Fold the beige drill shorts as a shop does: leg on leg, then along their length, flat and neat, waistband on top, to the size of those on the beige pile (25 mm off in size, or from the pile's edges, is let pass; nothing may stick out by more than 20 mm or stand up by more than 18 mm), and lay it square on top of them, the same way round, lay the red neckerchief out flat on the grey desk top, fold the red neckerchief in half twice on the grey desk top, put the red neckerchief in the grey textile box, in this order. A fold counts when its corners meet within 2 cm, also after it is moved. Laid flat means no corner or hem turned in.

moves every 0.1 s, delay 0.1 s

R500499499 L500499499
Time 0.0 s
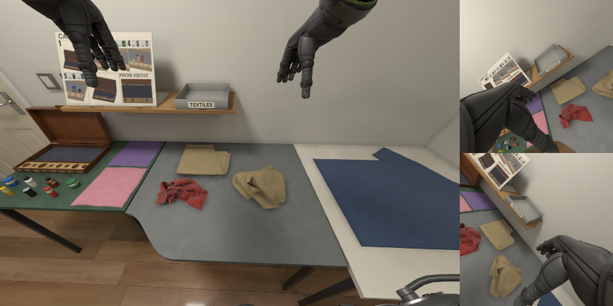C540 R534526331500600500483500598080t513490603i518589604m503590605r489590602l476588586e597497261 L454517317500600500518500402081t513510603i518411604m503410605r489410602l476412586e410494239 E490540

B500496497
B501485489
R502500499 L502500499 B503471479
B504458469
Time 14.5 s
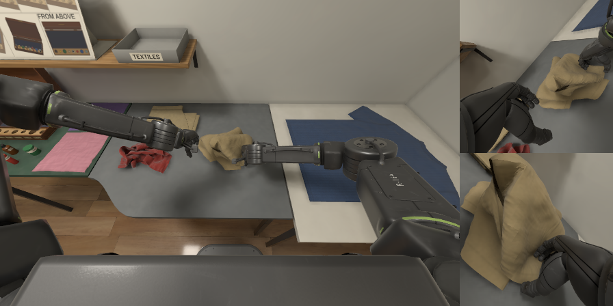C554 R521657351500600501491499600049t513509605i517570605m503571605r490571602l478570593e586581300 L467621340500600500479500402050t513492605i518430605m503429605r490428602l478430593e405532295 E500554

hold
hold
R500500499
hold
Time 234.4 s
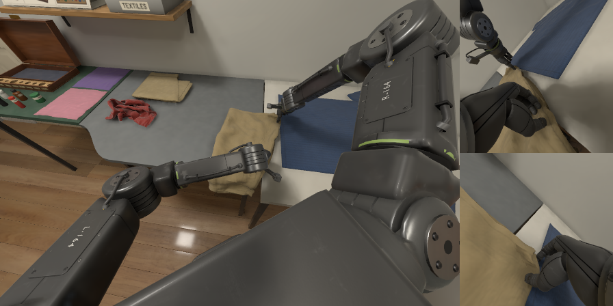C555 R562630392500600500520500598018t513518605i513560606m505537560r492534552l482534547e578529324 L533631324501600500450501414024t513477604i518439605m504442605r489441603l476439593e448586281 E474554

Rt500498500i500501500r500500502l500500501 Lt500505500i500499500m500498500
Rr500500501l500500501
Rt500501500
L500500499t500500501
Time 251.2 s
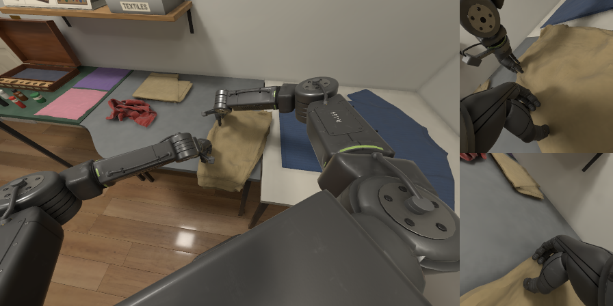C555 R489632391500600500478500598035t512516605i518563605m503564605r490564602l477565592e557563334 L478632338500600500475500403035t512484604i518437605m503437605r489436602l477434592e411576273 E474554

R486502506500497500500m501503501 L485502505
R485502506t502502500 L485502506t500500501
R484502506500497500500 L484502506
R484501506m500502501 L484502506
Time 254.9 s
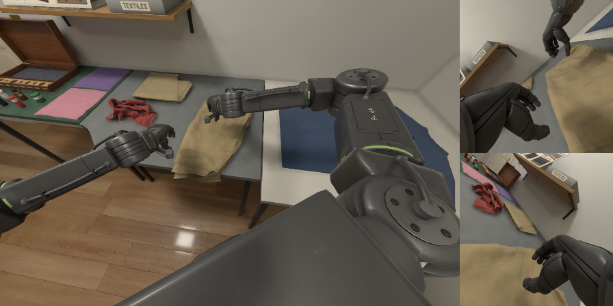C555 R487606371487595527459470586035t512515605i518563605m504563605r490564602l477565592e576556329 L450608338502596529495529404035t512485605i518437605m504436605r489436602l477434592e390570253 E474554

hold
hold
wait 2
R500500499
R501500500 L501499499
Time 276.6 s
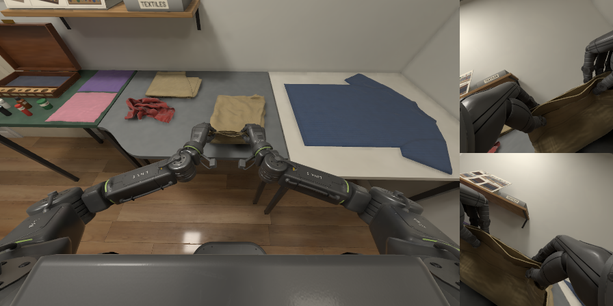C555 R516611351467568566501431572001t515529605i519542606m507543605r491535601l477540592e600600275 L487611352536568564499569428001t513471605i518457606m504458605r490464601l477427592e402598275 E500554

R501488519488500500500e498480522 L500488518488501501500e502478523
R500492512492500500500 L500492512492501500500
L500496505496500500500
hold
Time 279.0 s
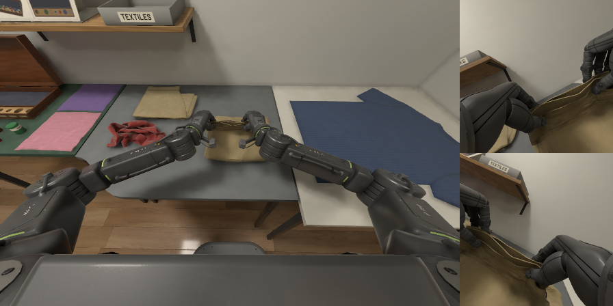C555 R516607358467577554502443582001t515529605i519542606m507543605r491535601l477540592e599593283 L487607359535577552498557418001t513471605i518457606m504458605r490465601l477427592e403591283 E500554

B534500500
R500498497500500500500 B525500500
R500498497 B515500500
hold
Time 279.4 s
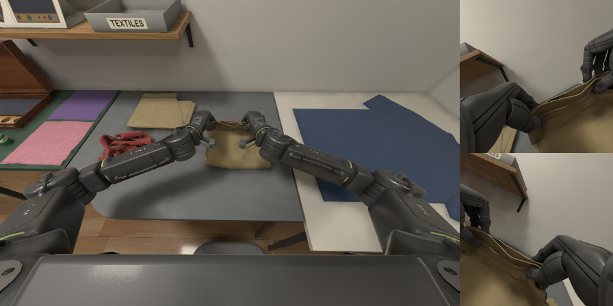C555 R517607358467578554502443582001t515529605i519542606m507543605r491535601l477540592e600593282 L487607358535577552499557418001t513472605i518457606m504458605r490464601l477427592e403591282 E500554

hold
B500500500
hold
hold
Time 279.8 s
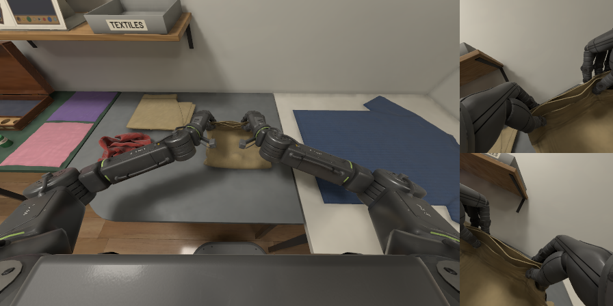C554 R516606358467577554502443582001t515529605i519542606m507543605r491535601l477540592e599593284 L487606359535577553499557418001t513472605i518457606m504458605r490464601l477427592e403591284 E500554

hold
hold
hold
hold
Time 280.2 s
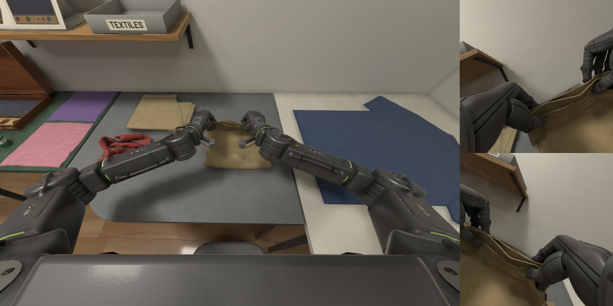C555 R516606358467578554502443582001t515529605i519542606m507543605r491535601l477540592e599593283 L487607359535577553498557418001t513472605i518457606m504458605r490464601l477427592e403591283 E500554

R500500500 L500500500
R500502504497500500500 L500502504497500500500
R500505508494500500500 L500504508494500500500
R500507512492500500500 L500507511492500500500
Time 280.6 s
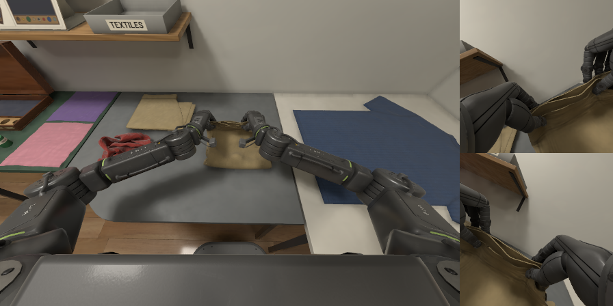C555 R516607359467579552502445583001t515529605i519542606m507543605r491535601l477540592e599593283 L487607360535578551499555417001t513472605i518457606m504458605r490464601l477427592e403591284 E500554

R499508514491500500500 L500508513491500500500
R500509515491500500500 L500508514490500500500
R500509516490500501500 L500509515490500500500
R500510516489500501500 L499510516489500500500
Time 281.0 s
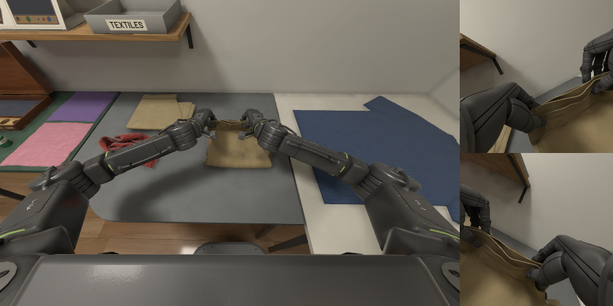C555 R516611364467584543502455589001t515529605i519542606m507543605r491535601l477540592e597591287 L488611365535584542498545411001t513472605i518457606m504458605r490465601l477427592e405589287 E500554

R500510517489500500500 L499510517489500500500
R500511517489500500500 L500510517489500500500
R500511518489500500500 L500511517489500501500
R500512518489500500500 L500512517489500501500
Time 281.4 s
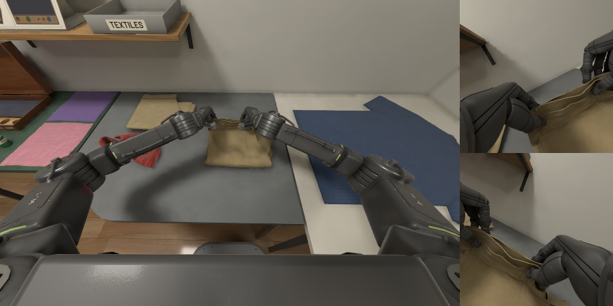C555 R516616371466589530502469595001t515529605i519542605m507543605r491535601l477540592e593588292 L487616371535589529498531405001t513472605i518457606m504458605r490465601l477427592e409585292 E500554

R500511518489500500500e487489514 L500511518489500500500
R500511517489500500500e487489514 L500511517489500500500
R500510516490500500500 L500511516490500500500e515490514
R501510515490500500500 L500510515490500500500
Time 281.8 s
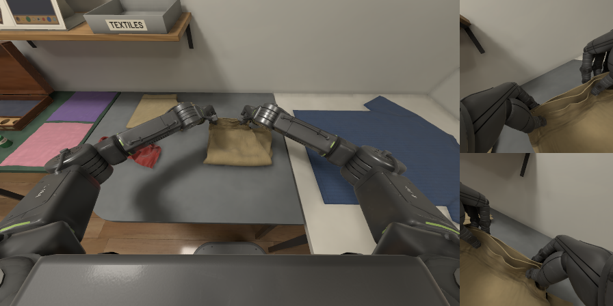C555 R516619376466592519502481598001t515529605i519542605m507543605r491535601l477540592e590585295 L487620376535592518498519402001t513472605i518457606m504458605r490465601l477427592e413583296 E500554

R500510514491500500500 L500509515491500500500
R501510513492500500500 L500509513492500501500
R500508512493500500500 L500508512493500501500
R501505508 L500505507
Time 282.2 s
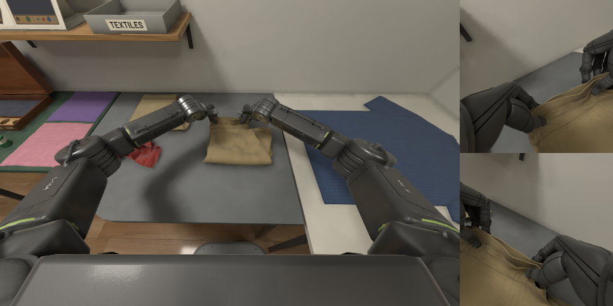C555 R516624381466594507502493600001t515529605i519542605m507543605r491535601l477540592e583583300 L487624382534594506498507400001t513472605i518457606m504458605r490465601l477427592e420580301 E500554

L501502503498499500500
L500500500
hold
L500499499500500500500
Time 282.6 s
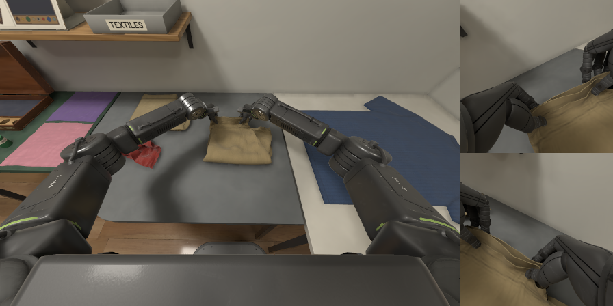C555 R516625382466594506502495600001t515529605i519542605m507543605r491535601l477540592e582583300 L488625383534594505499506400001t513472605i518457606m504458605r490465601l477427592e421580301 E500554

hold
hold
R500499499
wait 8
R500502502497500500500 L500502501497500500500
R500505504493500500500 L500505504493500500500
R500506506491500500500 L500507506491500500500
R500507506491500500500 L500507506491500500500
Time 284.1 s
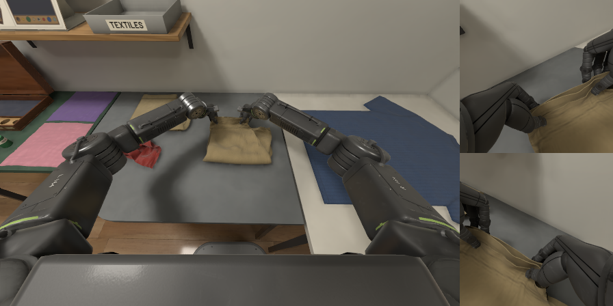C555 R516626383466594501502500600001t515529605i519542605m507543605r491535601l477540592e579582302 L488626384534594500498500400001t513472605i518457606m504458605r490465601l477427592e424579303 E500554

R500507506491500500500 L500507506491500500500
R500506505492500501500 L500506505491500500500
R500504503494500501500 L500504503
hold
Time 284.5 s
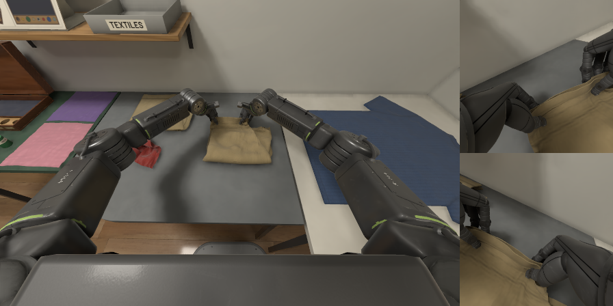C555 R516628385465593491502511599001t515529605i519542605m507543605r491535601l477540592e574581304 L488628386534593489498489401001t513472605i518457606m504458605r490465601l477427592e429578305 E500554

L500500499
R500499499
hold
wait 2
Rt503534482i497480490r500499499 Lt505463480i497521489m501509495
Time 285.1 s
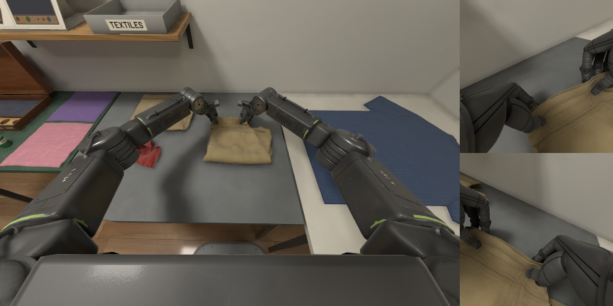C555 R516629386465593489502512599001t515529605i519542605m507543605r491535601l477540592e574580304 L488629386534593488498488401001t513472605i518457606m504458605r490465601l477427592e430578305 E500554

Rt501524489i498489495m497496497r499506501l498506501 Lt503474488i499511495m500502498r499493502l499499500
Rt499502498i499510501m496511500r498519502l497518501 Lt500497497i500491500m499487500r498478504l500505500
Rt498486500i500521500m497521501r498526503l499524500 Lt499514499i499482500m497479500r499472502l501508500
Rt498482501i499521499m499517500r499522500l501518499 Lt499519500i499482499m498484500r499480499l500504499
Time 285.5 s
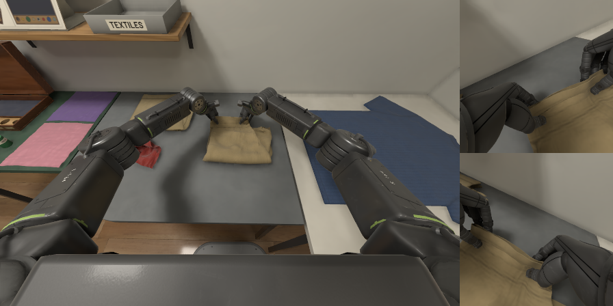C555 R516629386465593489502512599006t515530604i518549607m504550605r489548603l474551593e574580304 L488629386534593488498488401006t514470604i519452606m504450605r489451604l477430593e430578305 E500554

Rt498481500i499518497m500513499r501512499l502510499 Lt499519500i498482498m499487500r501492499
Rt499492500i500506499m500505499r501506499l502506499 Lt500508500i499492499m500494500r501495499
Rt500499500 Lt500501500m500497500
Ri500498501 Li500501501
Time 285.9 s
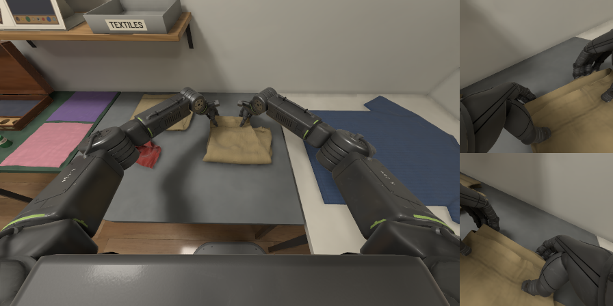C555 R516629386465593489502512599043t512511604i518568605m504565605r489565602l477567592e574580304 L488629386534593488498488401043t513489604i517433605m503434605r489436603l476432592e430578305 E500554

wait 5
R500499498
hold
hold
hold
R500491504504500500500 L498491504504500500500
R501483510508500499500 L497483509508500500500
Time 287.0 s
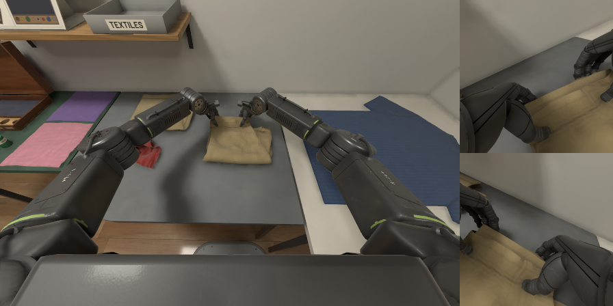C555 R516629385465593489502512599040t513513605i517566605m504565605r489566602l477568592e574581304 L488629386534593488498488401041t513487604i517434606m503434605r490434602l476432591e430578305 E500554

R503477511511500499500 L497477510510500500500
R506476508510500498500 L497475507510500501500
R511474501509501497500 L495473501509500502500e487490499
R516472496508501496500e521489497 L491471495508500503500e481488497
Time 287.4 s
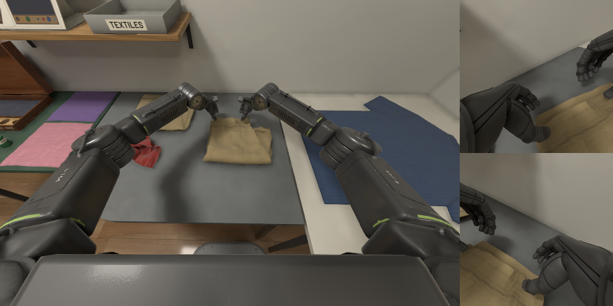C555 R518621389467594500502500600040t513513605i517566605m504565605r489566602l477568592e576579304 L487621390534594499498500400041t513487604i517434606m503434605r490434602l476432591e428577305 E500554

R520470490507500495500 L485471490507500504500
R523471486506500495500 L481472486506500506500
R525476483504500495500 L479475485504500506500
R525480482503500495500 L480480484503500506500
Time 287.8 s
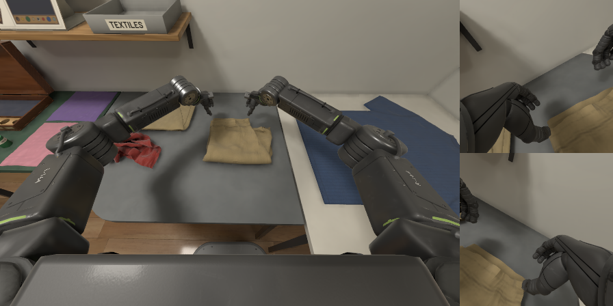C555 R525611387472596509502492600040t513513605i517566605m504565605r489566602l477568592e585575302 L481611387528596507498508400041t513487604i517434606m503434605r490434602l476432591e419573303 E500554

R525486480502500495500 L481486482502500505500
R524489479501500495500 L482489481501500504500
R524492477500500495500 L483491478500501504500
R523492475500499495500 L485492476500501504500
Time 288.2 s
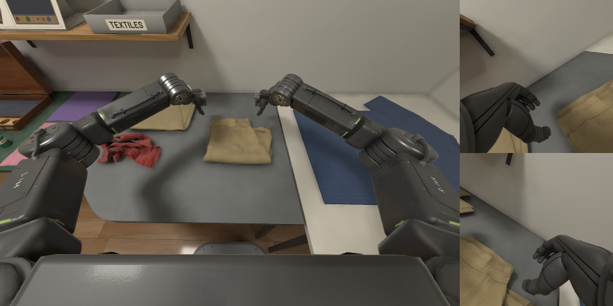C555 R534607380478597511502489599040t513513605i517566605m504565605r489566602l477568592e595573297 L474606381522597510498511401041t513487604i517434606m503434605r490434602l476432591e411570299 E500554

R523493473500498495500 L486493474500502504500
R523494471500498496500 L486494472500502504500
R523495470500498496500e526492480 L487495470500502504500e479493485
R522496469500498496500 L488496469500502504500
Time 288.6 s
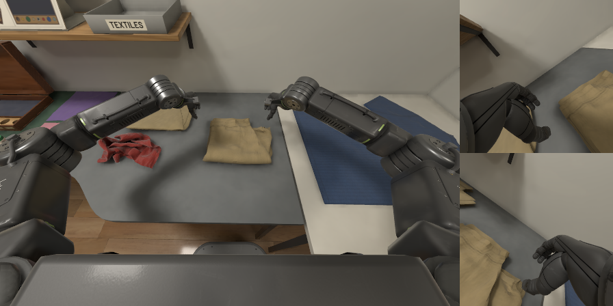C555 R542604371484598512500488599040t513513605i517566605m504565605r489566602l477568592e604571291 L469604372518598510495511401041t513487604i517434606m503434605r490434602l476432591e403569295 E500554

R521496468499497496500 L489496468500503504500
R520497468499497497500 L489497468499503503500
R520497469499497498500 L490497468499503503500
R519498469499497498500 L492498469499503503500
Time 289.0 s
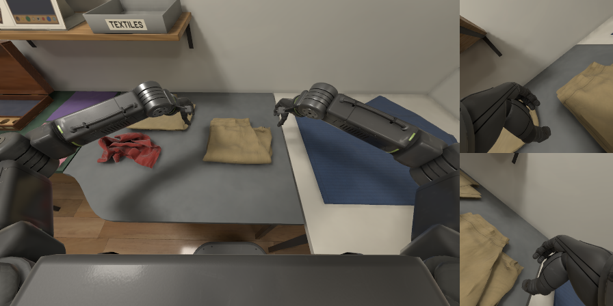C555 R550603360487599511496488599040t513513605i517566605m504565605r489566602l477568592e613569283 L464603361514599510492511401041t513487604i517434606m503434605r490434602l476432591e396567289 E500554

R517499470499497498500 L493499470
R515499472499498498500 L494499472499502502500
R509499480499498499500 L495500480
hold
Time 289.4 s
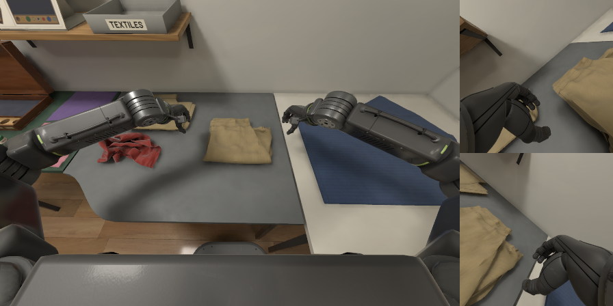C555 R556603350489599510493489599040t513513605i517566605m504565605r489566602l477568592e620566274 L462602351511599509489510401041t513487604i517434606m503434605r490434602l476432591e391566283 E500554

R501500497 L499500497
hold
hold
hold
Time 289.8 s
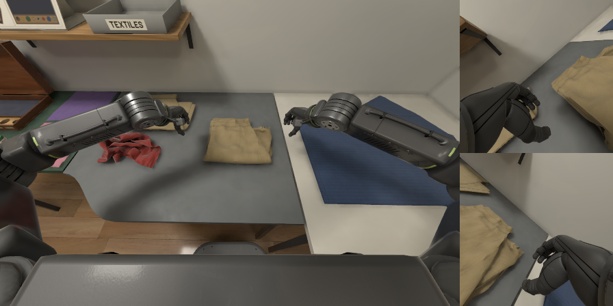C555 R557603348489599509492490599040t513513605i517566605m504565605r489566602l477568592e621566272 L461603350511599509489510401041t513487604i517434606m503434605r490434602l476432591e390566282 E500554

R500499500 L500499500
R499499501 L500499501 B498500500
R499499503 L500499503 B497500500
R499499503 L499499503 B496499500
R499499504 L499499504 B495499500
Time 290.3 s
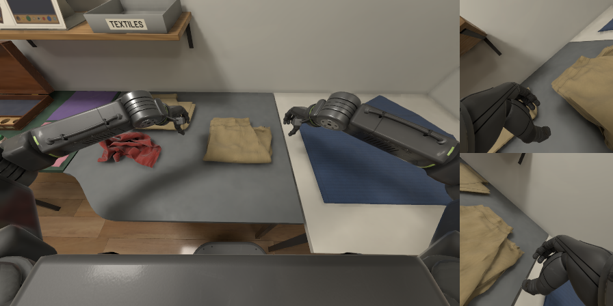C555 R556603349489599509492490599040t513513605i517566605m504565605r489566602l477568592e621566273 L461602351511599508489510401041t513487604i517434606m503434605r490434602l476432591e390566282 E500554

R499500506 L499500506 B494499500
R499499508 L499499507 B493500499
R498499509 L498499509 B492499499
R498499510 L498499510 B490499500
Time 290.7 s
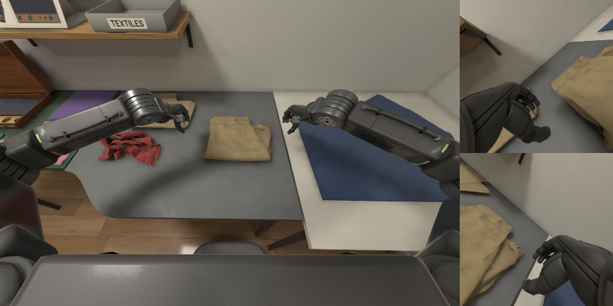C555 R556603352489599509492490599040t513513605i517566605m504565605r489566602l477568592e620566274 L461603353511599508489510401041t513487604i517434606m503434605r490434602l476432591e390566283 E500554

R499499511 L499499511 B489499500
R498499512 L498499512 B489499499
R498499514 L498500513 B488499499
R498500515e492499512 L498500515e506497507 B487498500
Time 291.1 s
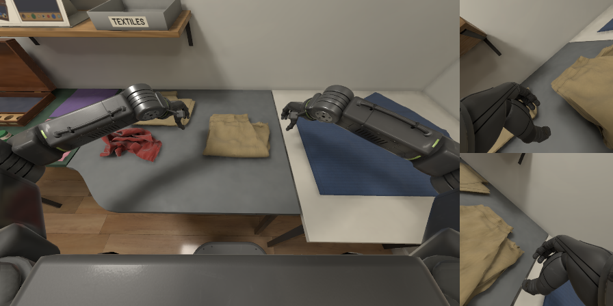C555 R556603356489599509492490599040t513513605i517566605m504565605r489566602l477568592e618567278 L460602358511599508489510401041t513487604i517434606m503434605r490434602l476432591e392566285 E500554

R497499516 L498499515 B487498500
R498499516 L497498516 B486498500
R498499517 L497499517 B485499499
R497499517 L497500517 B484499499
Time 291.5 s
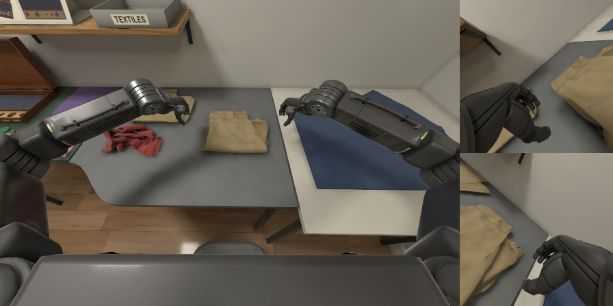C555 R555603363489599509492490599040t513513605i517566605m504565605r489566602l477568592e614567281 L459603364511599508488509401041t513487604i517434606m503434605r490434602l476432591e394565287 E500554

R497499518 L497499517 B484498499
R497499519 L497499518 B484498500
R497499520 L498499519 B484498499
R497500520 L497499520 B483498499
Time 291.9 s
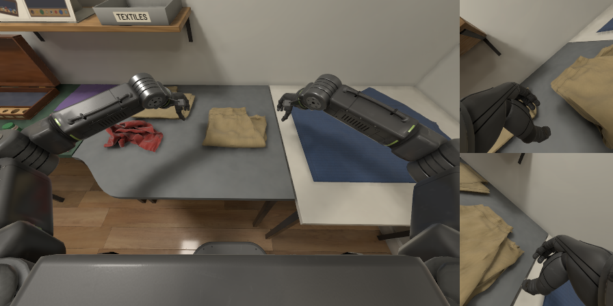C555 R554603369489599509492490599040t513513605i517566605m504565605r489566602l477568592e612568286 L459603370511599508488509401041t513487604i517434606m503434605r490434602l476432591e396565291 E500554

R497499520 L497499519 B483498499
R497499519 L497499519 B483498500
R497499520 L497499519 B483498499
R497500520 L496500520 B483499499
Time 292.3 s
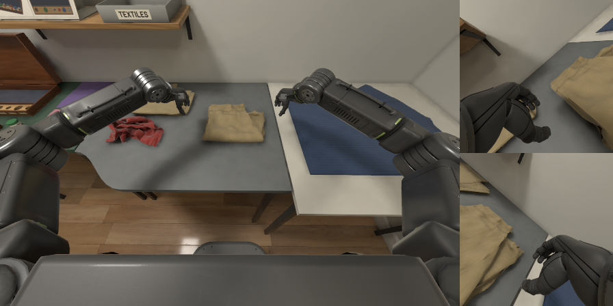C555 R553603377489599509492490599040t513513605i517566605m504565605r489566602l477568592e607568290 L458603377511599508488509401041t513487604i517434606m503434605r490434602l476432591e400565294 E500554

R497499520 L497499519 B483499499
R496499519 L497499519 B483498500
R497499519 L497499518 B483498500
R498499518 L498499518 B484498499
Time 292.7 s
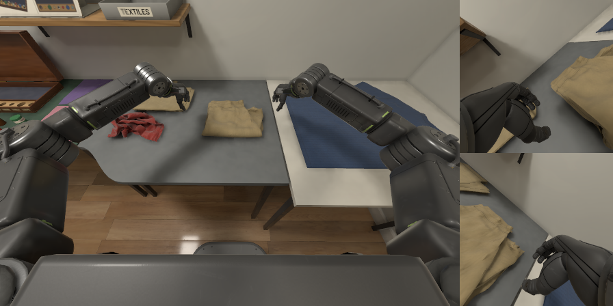C555 R552603384489599509492490599040t513513605i517566605m504565605r489566602l477568592e602568295 L457603385511599508488509401041t513487604i517434606m503434605r490434602l476432591e404565297 E500554

R497499518 L497499518 B485498499
R497499518500499500500 L497499518 B485498499
R497500517e483495512 L497499517e514496510 B485499500
R497499516 L498499515 B486499500
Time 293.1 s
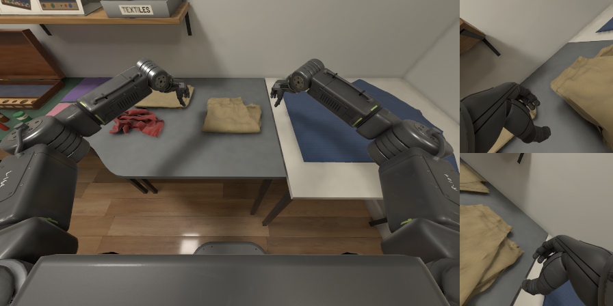C555 R551603391489599508491491599040t513513605i517566605m504565605r489566602l477568592e595567299 L456603392511599508488509401041t513487604i517434606m503434605r490434602l476432591e410565300 E500554

R497498515 L497499514 B487499499
R498499514 L498500514500499500500 B488498499
R498499513 L498499513 B489498500
R499499512 L499499512 B489499500
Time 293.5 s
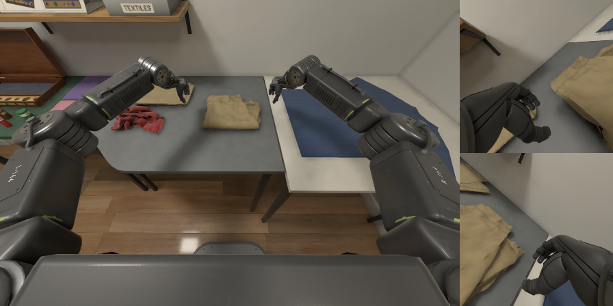C555 R550603396489599508491491599040t513513605i517566605m504565605r489566602l477568592e591566302 L455603397511599508489509401041t513487604i517434606m503434605r490434602l476432591e413564303 E500554

R498499511 L498499510 B490499499
R497498509 L498499509 B491499499
R498499508 L498499508 B493499500
R499500507 L500499507 B494500500
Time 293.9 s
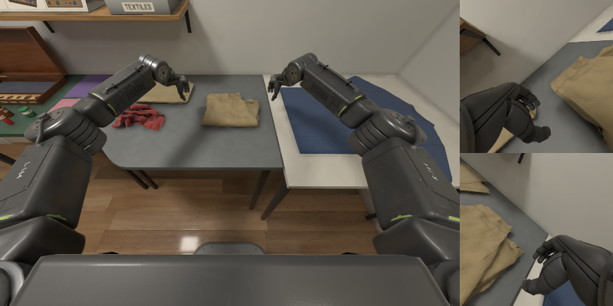C555 R549603401489599509491490599040t513513605i517566605m504565605r489566602l477568592e586565304 L454603401511599508489509401041t513487604i517434606m503434605r490434602l476432591e417564305 E500554

R499500506 L499499506 B495500500
R499499504 L499499504 B495499500
R499499503 L499499502 B496499500
L500499501
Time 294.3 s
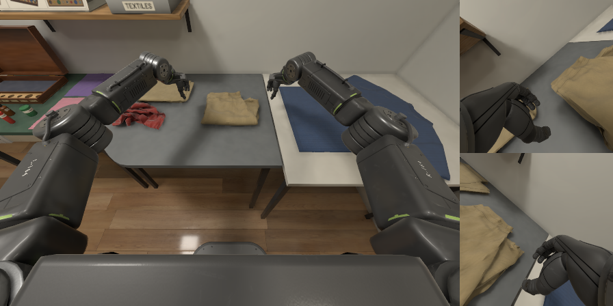C555 R549603403489599509491490599040t513513605i517566605m504565605r489566602l477568592e582565306 L454603404511599508489509401041t513487604i517434606m503434605r490434602l476432591e421563306 E500554

R500499500
hold
hold
hold
